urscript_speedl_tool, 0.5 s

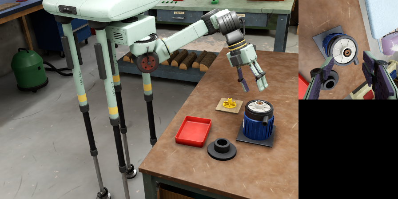R 337 548 995, 34 89 -30, 60 -46 -66, 60. Base. Camera 752, -4 50 87, 100 8 0

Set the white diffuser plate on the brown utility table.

speedl(in_tool([0.001, 0.015, 0.039, 0.37, -0.03, 0.00]), a=5)
rq_move(146)
set_base([0.000, 0.000, 0.000])
